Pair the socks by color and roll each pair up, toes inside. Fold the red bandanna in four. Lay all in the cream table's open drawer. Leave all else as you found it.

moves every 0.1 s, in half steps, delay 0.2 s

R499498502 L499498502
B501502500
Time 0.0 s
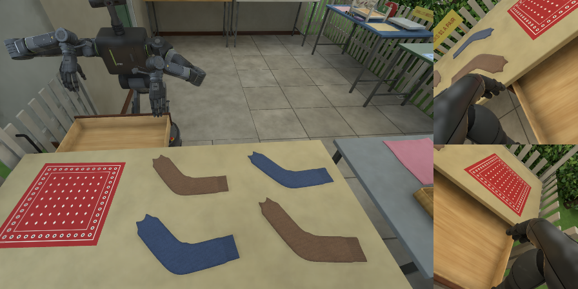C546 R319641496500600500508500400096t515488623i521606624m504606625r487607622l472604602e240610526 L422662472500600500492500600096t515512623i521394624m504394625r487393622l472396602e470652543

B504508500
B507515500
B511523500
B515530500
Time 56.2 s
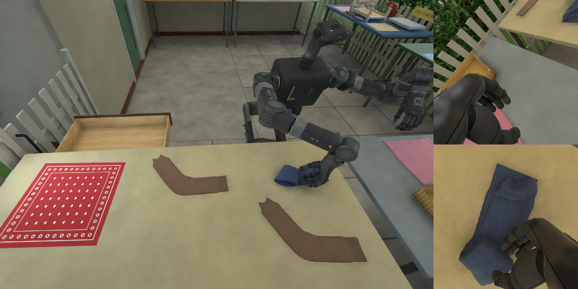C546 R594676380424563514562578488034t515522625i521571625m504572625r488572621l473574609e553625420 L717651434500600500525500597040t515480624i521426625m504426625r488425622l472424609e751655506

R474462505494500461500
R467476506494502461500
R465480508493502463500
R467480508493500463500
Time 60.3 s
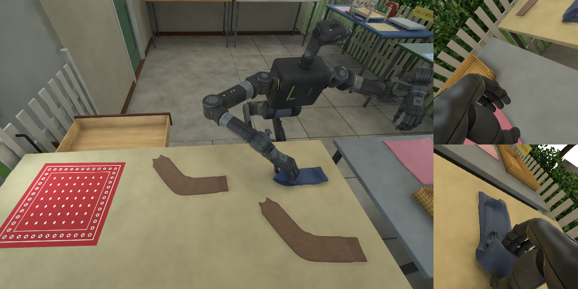C546 R581688387521598493592478468043t515517625i521575626m504574626r488573621l472577609e496645453 L716651433500600500525500597040t515480624i521426625m504426625r488425622l472424609e751655506

Rt500511500i500494500m500494500r500495500l500495500
Rt500510500i500493500m500494500r500496500l500494500
Rt501507498i500494498m500496498r500494500l500491500
Rt502513496i500488497m501492498r500492500l500490500
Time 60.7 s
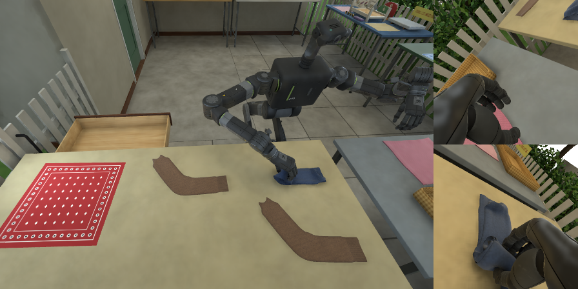C546 R581688387521597492592478468020t515529625i521565626m504564626r487563622l472565610e496645454 L716651434500600500525500597040t515480624i521426625m504426625r488425622l472424609e751655506

Rt502518494i500486496m501490497r500492500l501492500
hold
R499502502
Rt501513496
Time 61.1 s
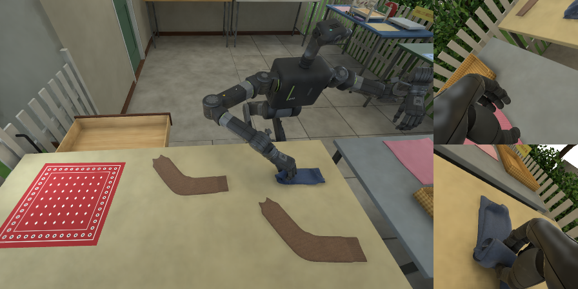C546 R581687387521597492592477468011t515533623i522560625m504559625r487555622l473556610e496645454 L716651434500600500525500597040t515480624i521426625m504426625r488425622l472424609e751655506

Rt501511497i499491498r500498499l500499500
R501504503t501508498i499493498m500495499
Rt501506498i499494498m500496499r500497500
Rt500504499i499495498l500499500
R499504502t500503499i500496499m500497499
Rt500503500
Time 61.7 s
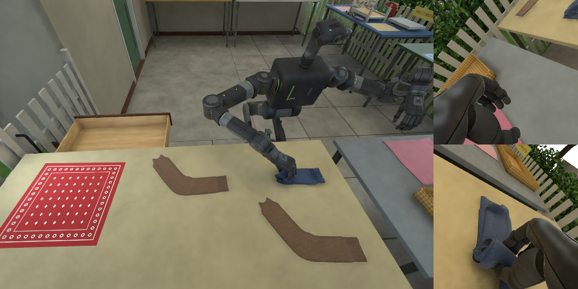C546 R581688387521597492592477468014t515529625i521558626m504558625r487553622l473554610e496645453 L716651434500600500525500597040t515480624i521426625m504426625r488425622l472424609e751655506

Rt500503500
R499506502t500503500i500497500m500498500
hold
R501506503r500498499l500499500
Rm500497499
Rl500498500
R499506502m500498500r501498500
R500508500
hold
R501508503i500497499
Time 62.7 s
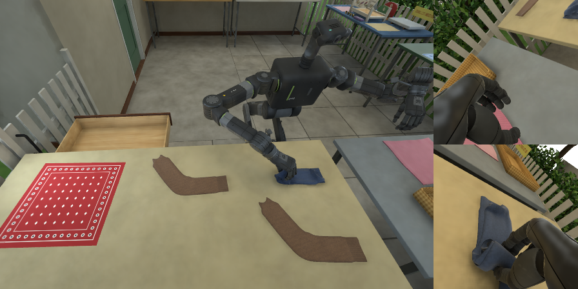C546 R582688387521597492592477468014t515529625i521558626m504557625r487552622l472552610e496645453 L716651434500600500525500597040t515480624i521426625m504426625r488425622l472424609e751655506

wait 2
R499510502
hold
R502510501
R504506501504500506500
R504500500507500516500
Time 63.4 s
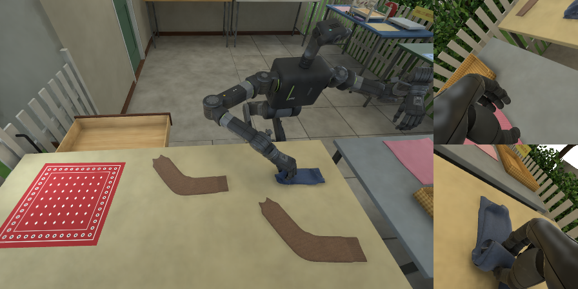C546 R582688387521597492592477468013t515528625i521557626m504556625r488551622l472552610e497645453 L716651434500600500525500597040t515480624i521426625m504426625r488425622l472424609e751655506

R507494498509498525500
R509486499513500533500
R509480499513500537500
R510476497513500537500r500499499
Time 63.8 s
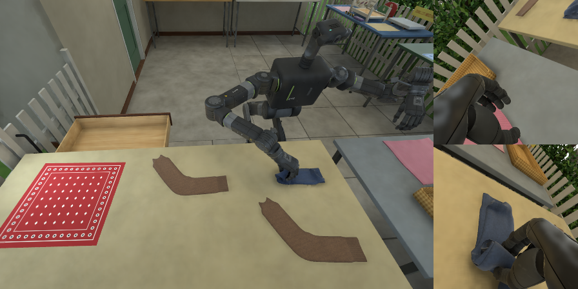C546 R583687386506600498594494467013t515528625i521557626m504556626r488551622l472552610e501642447 L716651433500600500525500597040t515480624i521426625m504426625r488425622l472424609e751655506

R512474498511498537500
R517476500511496537500e556462451
R523476501509490536500
R532476502508484533500
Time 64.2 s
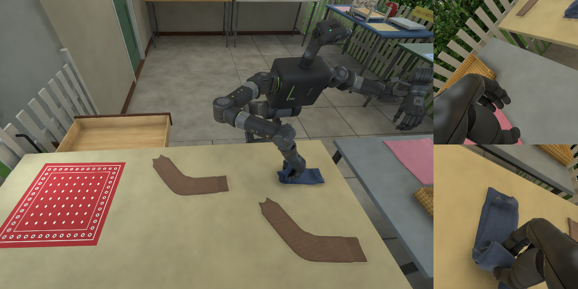C546 R584682386479598507592522469013t515528625i521557626m504556626r488550622l472552610e512636437 L716651434500600500525500597040t515480624i521426625m504426625r488425622l472424609e751655506

R536478501507480531500
R538480502506480533500
R537484504506480533500
R537488504506480533500r500499500
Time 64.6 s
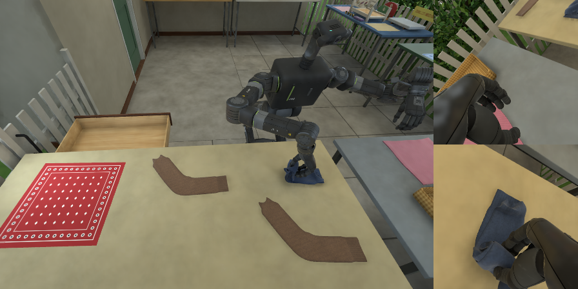C546 R590678386455589508587546483013t515528625i521557626m504556626r488550621l472552610e527630427 L716651434500600500525500597040t515480624i521426625m504426625r488425622l472424609e751655506

R535498503505478532500
R537508504502478533500
R535518505499480534500m500498499e582490483
R533522504497480533500e581492487
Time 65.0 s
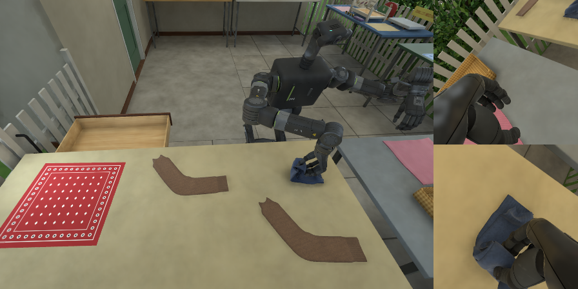C546 R598677387435576502576565497013t515528625i521557626m504556626r488550622l472552610e544626422 L716651434500600500525500597040t515480624i521426625m504426625r488425622l472424609e751655506

R532522506498480532500
R532524506500480532500m500499500
R526518504500484526500
R512508503499492513500
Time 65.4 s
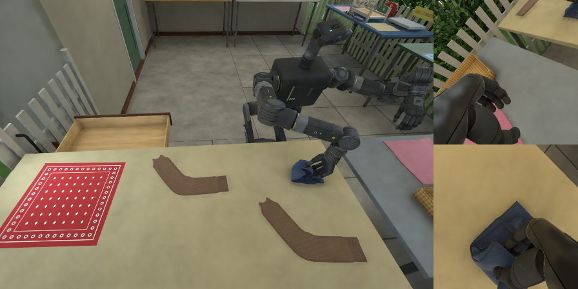C546 R604681387419558491557582506013t515528625i521557626m504555625r488550622l472552610e561626420 L717651434500600500525500597040t515480624i521426625m504426625r488425622l472424609e751655506

R499500502499498504500t500505499
hold
hold
R499498502
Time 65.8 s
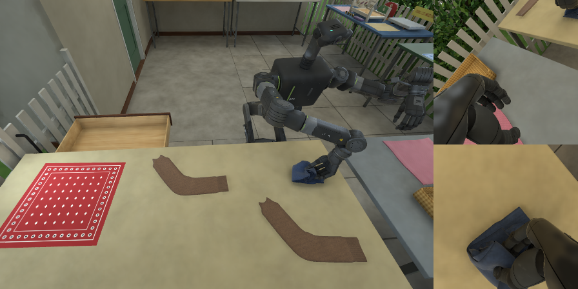C546 R606682387416552488552585507013t515528625i521557626m504555626r488550622l472552610e565626420 L716651434500600500525500597040t515480624i521426625m504426625r488425622l472424609e751655506

hold
Rt500504499i500499500m500500499r500501500l500502500
Rt500500499i500505500m500507500r499509501l500506500
Rt500495499i500512500m500513500r500517501l499515500
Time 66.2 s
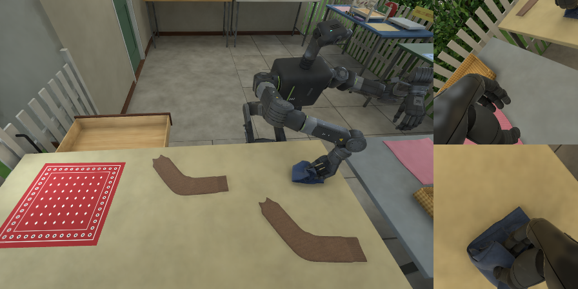C546 R606682387416553488552585507013t515529625i522557626m504556626r488550622l472552610e565626420 L717651434500600500525500597040t515480624i521426625m504426625r488425622l472424609e751655506

Rt500494500i499513500m500514500r500520501l501515500
Rt500494500i499510499r501513499l500511500
Rt500497500l501509499
Ri500501500m500503500r500502499
